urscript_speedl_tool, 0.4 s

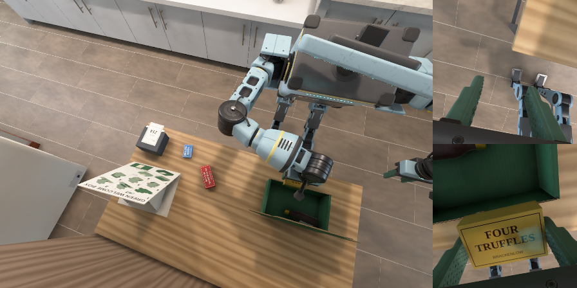R 259 809 140, 0 100 1, -96 -1 27, 83. L 626 798 143, -1 100 0, -96 -1 28, 50. Base. Camera 1771, -7 94 35, 100 7 0

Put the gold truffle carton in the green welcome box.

speedl(in_tool([0.088, -0.186, 0.085, 0.00, 0.00, 0.00]), a=5) # right
rq_move(86) # right
speedl(in_tool([0.000, 0.000, 0.000, 0.00, 0.00, 0.00]), a=5) # left
rq_move(138) # left
set_base([0.000, 0.000, 0.000])
